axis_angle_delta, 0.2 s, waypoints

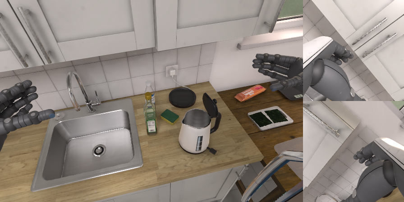R 464 -393 413, 54 84 -2, 84 -54 7, 136, tips 21 -15 175, 30 148 177, 6 149 178, -18 150 173, -40 147 146. L 625 336 503, 29 -96 -4, -96 -29 2, 136, tips 21 15 175, 30 -148 177, 6 -149 178, -18 -150 173, -40 -147 146. Camera 178 194 805, 66 -28 -70, -46 -89 -7

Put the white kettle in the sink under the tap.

right position: 0.0 0.0 0.0; rotation: 0.70 -0.72 -0.05 0.1
left position: 0.1 0.0 -1.0
